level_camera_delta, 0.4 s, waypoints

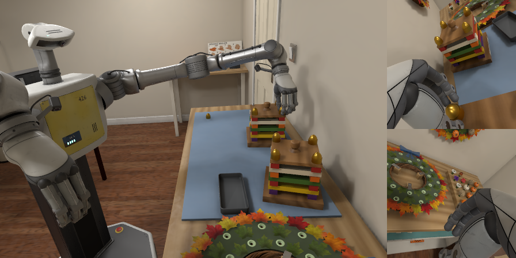R -248 298 352, 0 100 0, 79 0 -61, 30, tips 15 28 134, 25 73 135, 7 74 135, -11 74 132. L 335 387 966, 0 100 0, -16 0 99, 30, tips 15 -28 134, 25 -73 135, 7 -74 135, -11 -69 132. Base. Camera 558, -3 42 91, 100 8 0

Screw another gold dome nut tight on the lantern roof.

R500500500500500500501t500500500i500500500 L500500500500485500506t500503501i500497501m500497501r500492500 B500500500
